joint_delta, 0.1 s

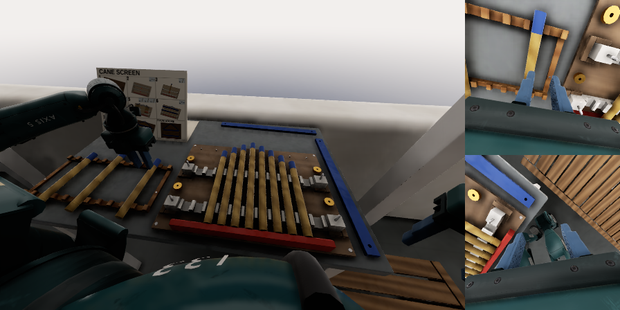R joints 97 71 -78 136 -75 100 91, 304 -250 137, 0 1 -100, -41 -91 -1, 61. L joints 102 94 -96 124 -87 96 45, 315 408 87, -1 -1 -100, 25 -97 0, 27. Torso joints 302. Base. Head 22 42. Camera 107 31 425, 69 28 -67, 37 -93 0

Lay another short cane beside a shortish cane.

R500500500500499500500500 L504573505440479520368500 B500500500
